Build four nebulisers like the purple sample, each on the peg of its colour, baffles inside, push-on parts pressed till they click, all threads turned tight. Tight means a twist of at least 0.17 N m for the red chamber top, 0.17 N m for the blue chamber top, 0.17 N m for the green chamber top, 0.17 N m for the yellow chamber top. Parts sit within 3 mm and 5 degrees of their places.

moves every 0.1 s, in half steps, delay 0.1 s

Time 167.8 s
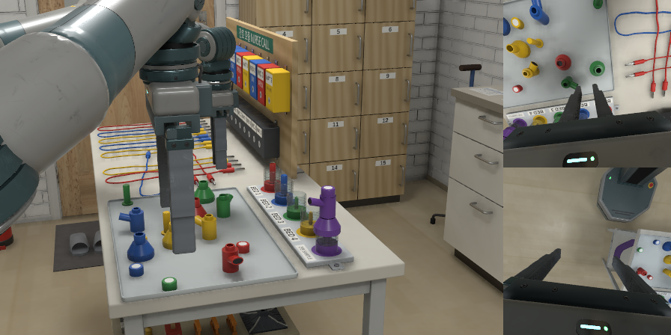C518 R477575424500600500477500597128e448532348 L478611591501600500477500597028e409533636

L370504506
L370504506
L370504506500500502500e404510538
L370504506e403508532
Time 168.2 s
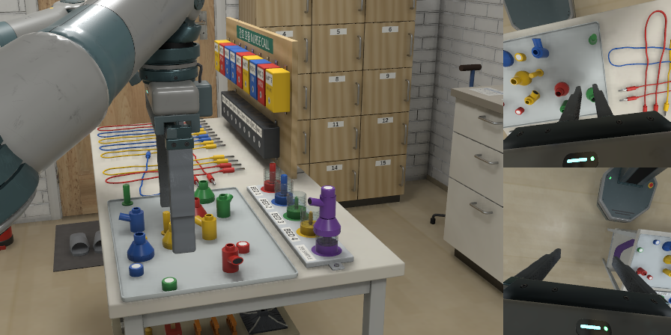C518 R477575424500600500477500597128e448532348 L452612592501600500477500597028e387535647

L372504506
L384504506
L404504506
L434506504
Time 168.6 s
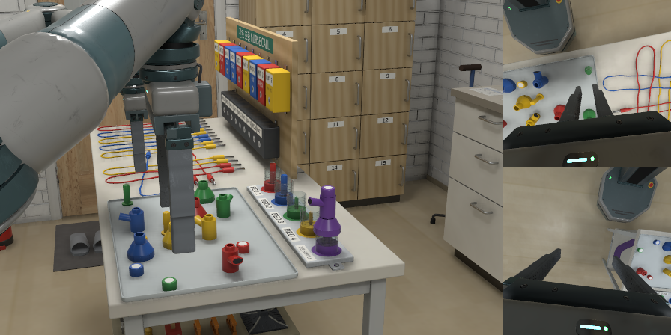C518 R477575424500600500477500597128e448532348 L434613593501600500477500597028e373537651

L460510501
L482514500
L492516499
L498512498
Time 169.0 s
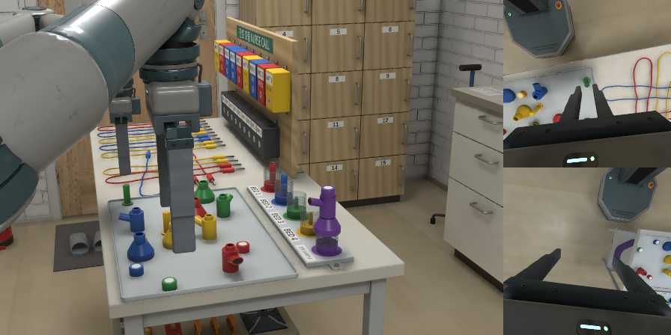C518 R477575424500600500477500597128e448532348 L427615594500600500477500597028e366540652

hold
L498500500
L498498500
hold
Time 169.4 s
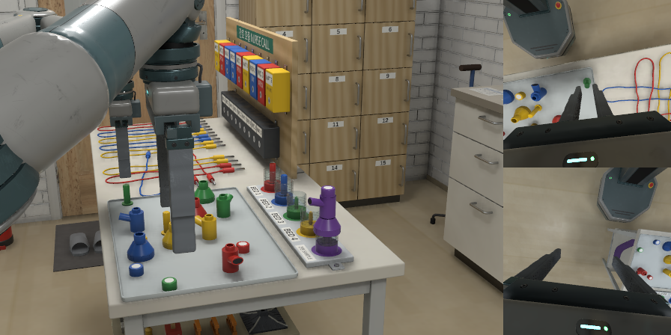C518 R477575424500600500477500597128e448532348 L427616594500600500477500597028e366540652

hold
hold
hold
L500498498
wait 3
L498506498
L498516498
